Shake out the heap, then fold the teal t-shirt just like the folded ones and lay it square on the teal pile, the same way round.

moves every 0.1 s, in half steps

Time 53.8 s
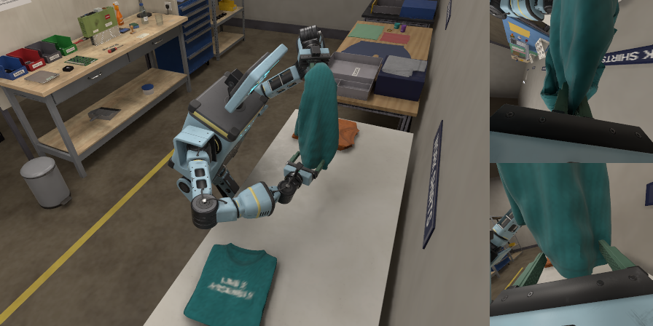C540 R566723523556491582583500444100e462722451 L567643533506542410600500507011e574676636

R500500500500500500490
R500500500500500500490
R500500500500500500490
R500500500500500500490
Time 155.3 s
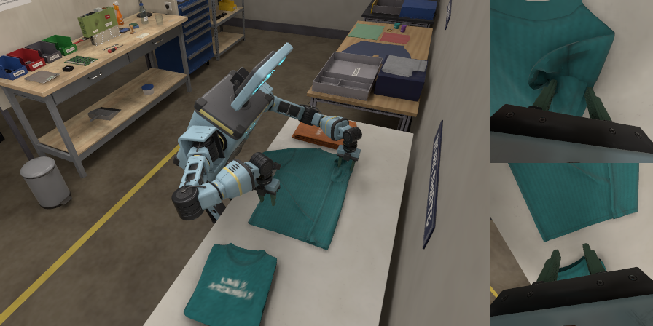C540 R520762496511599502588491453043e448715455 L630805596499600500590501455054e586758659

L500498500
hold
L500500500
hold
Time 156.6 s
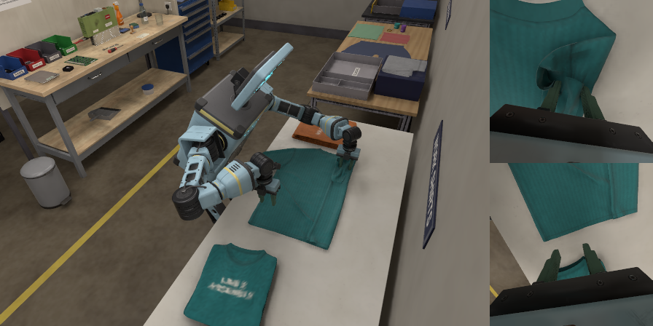C540 R520762496511599502588491453043e448715455 L629804596500600500589500455038e586758660

hold
L500502500500500500490
L500502500500500500490
hold
hold
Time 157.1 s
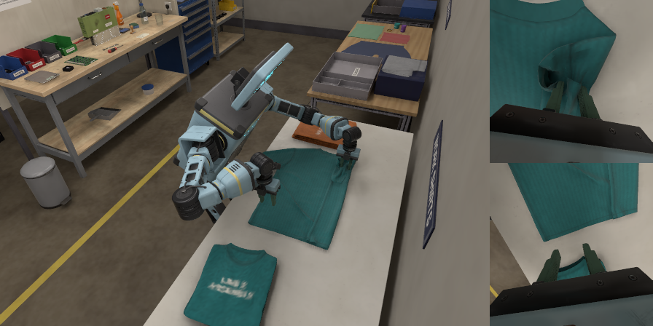C540 R520762496511599502588491453043e448715455 L629804596500600500589500455028e586758660

L500500500500500500494
hold
hold
hold
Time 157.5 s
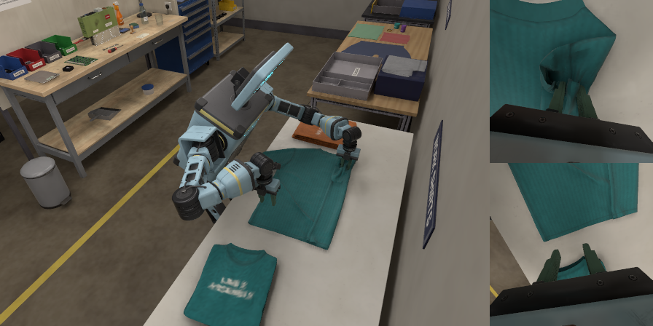C540 R520762496511599502588491453043e448715455 L629804596500600500589500455023e586758660

L501502498500500500490
L501502498500500500490
L500500500
hold
L500500500500500500493
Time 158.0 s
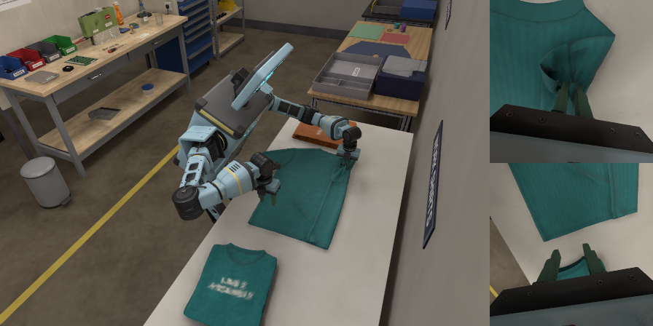C540 R520762496511599502588491453043e448715455 L629804596500600500589500455013e586758660

L500502500500500500493
hold
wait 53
L496494502
L491484503
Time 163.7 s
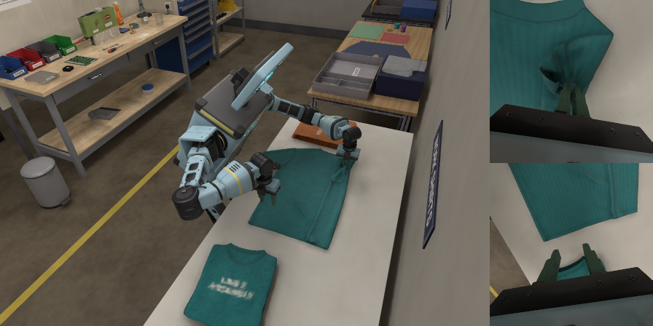C540 R520762496511599502588491453043e448715455 L629804596500600500589500455006e586758660

L484472506
L478464507
L477460508e505484518
L478460507e508476520
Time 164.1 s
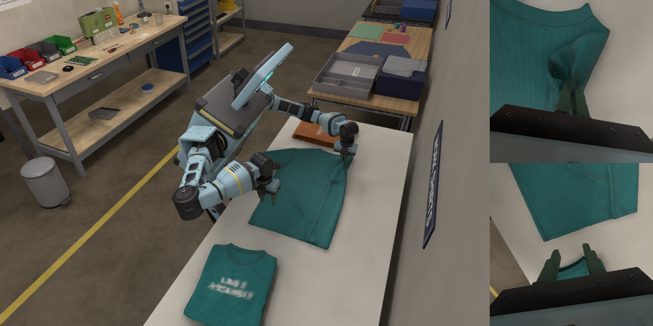C540 R520762496511599502588491453043e448715455 L625797597500600500589499455006e586756663

L482468505e509476516
L488482504502500501500e506482509
L493490503502500501490
hold
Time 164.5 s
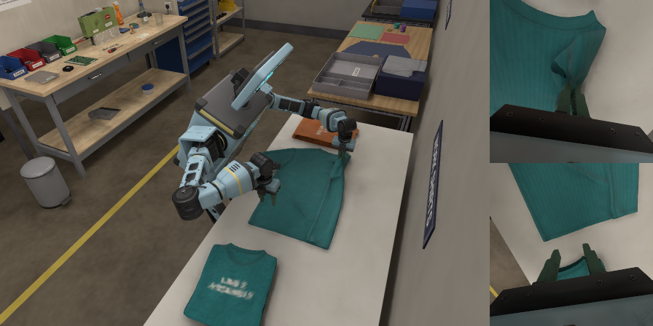C540 R520762496511599502588491453043e448715455 L622792598500600500590500455005e587752666

hold
hold
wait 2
L507504497
L516512494
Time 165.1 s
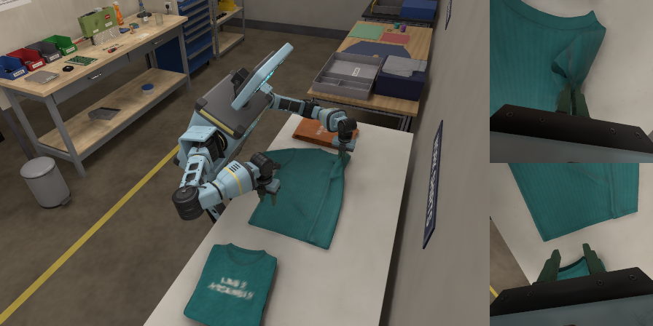C540 R520762496511599502588491453043e448715455 L622792598500600500590500455005e587752665

L526522491
L530528489498500499500
L530534489
L526538491
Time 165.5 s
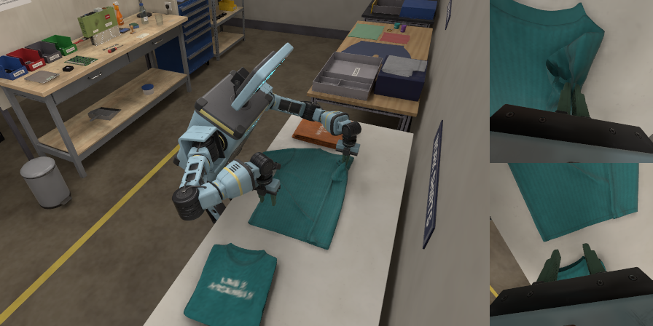C540 R520762496511599502588491453043e448715455 L628798596500600500590500455005e588753661

L519532494
L511520495500498500535
L504510498
hold
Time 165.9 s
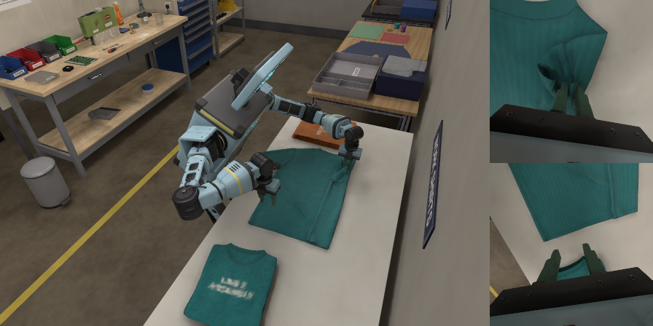C540 R520762496511599502588491453043e448715455 L631803595500600500590500456022e587754659

hold
L500500500
hold
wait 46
L500494500500502500500
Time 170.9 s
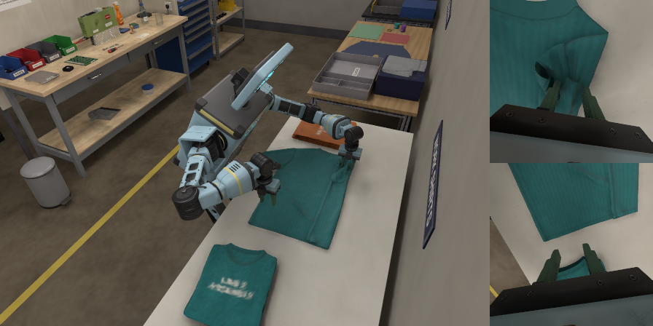C540 R520762496511599502588491453043e448715455 L631803595500600500590500456040e587754659

L497490500500502500490
L497494500498500499490
L500498500500500500460
hold
